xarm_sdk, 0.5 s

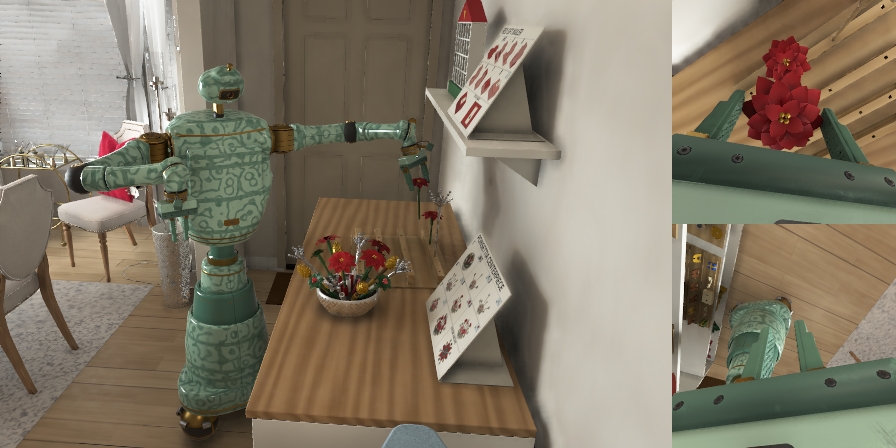R 393 -241 1046, 0 1 -100, 7 -100 -1, 25. L 378 682 1106, 24 22 -95, 28 -95 -15, 84. Base. Camera 2014 -561 1691, -82 44 -35, 47 88 2
right.set_servo_cartesian([392.7, -240.9, 1046.2, -179.6, -0.1, 4.1])
right.set_gripper_position(191)
left.set_servo_cartesian([378.5, 681.5, 1106.1, -170.8, -16.6, 13.7])
left.set_gripper_position(652)
base.move(0.0, 0.0, 0.0)

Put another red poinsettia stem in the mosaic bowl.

right.set_servo_cartesian([392.8, -241.0, 1045.9, -179.6, -0.1, 4.2])
left.set_servo_cartesian([447.1, 557.4, 1132.0, -161.3, -14.4, 10.8])
left.set_gripper_position(615)
